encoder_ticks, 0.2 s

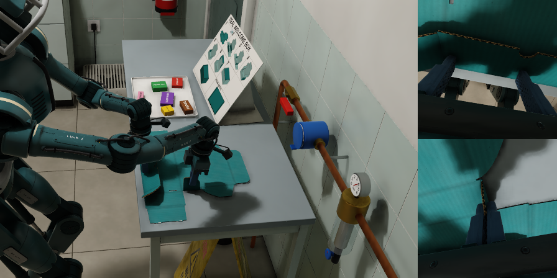R joints 77 7 -87 43 85 -89 34, 572 -94 823, -15 0 -99, 1 -100 0, 3. L joints 40 12 -53 98 38 -109 59, 426 42 807, 7 1 -100, 1 -100 0, 86. Torso joints 370. Base. Camera 331 -1325 1948, 18 78 -60, 98 -17 7
2922,2133,1063,2532,3015,1041,2437,3,2508,2190,1442,3165,2478,804,2720,86,370,0,0,2048

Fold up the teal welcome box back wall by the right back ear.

2926,2184,1043,2646,3005,1069,2509,5,2497,2193,1440,3150,2480,822,2712,86,370,0,0,2048
